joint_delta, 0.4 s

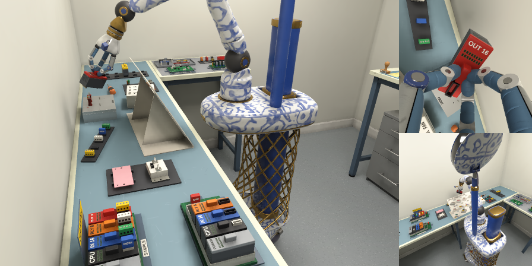R joints -15 20 -23 96 16 35 29, 643 -32 252, 52 -2 -85, 60 -70 38, 5, tips 0 -15 146, 5 7 143, -5 7 143. Torso joints 582. Base. Camera 621 1218 578, -27 -85 -45, -95 30 0

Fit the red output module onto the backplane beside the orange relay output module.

R501499500501501500499519t500528482i474482476m526481476 B507593500
